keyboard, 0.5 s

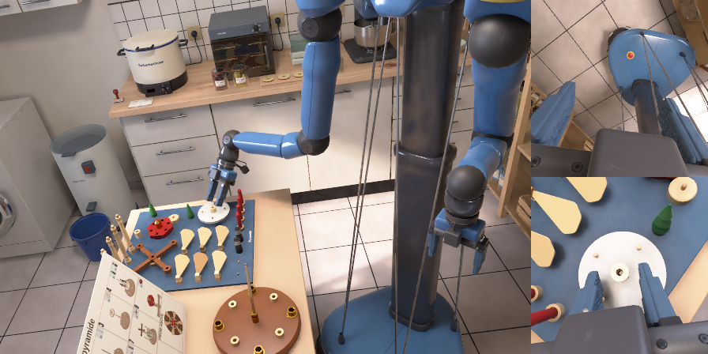R -314 939 1234, -42 80 -43, -71 0 70, 42. L 339 818 746, 0 100 0, -76 0 65, 94. Base. Camera 1008, -8 57 82, 99 14 0

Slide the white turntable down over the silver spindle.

R> a9 f19 s10
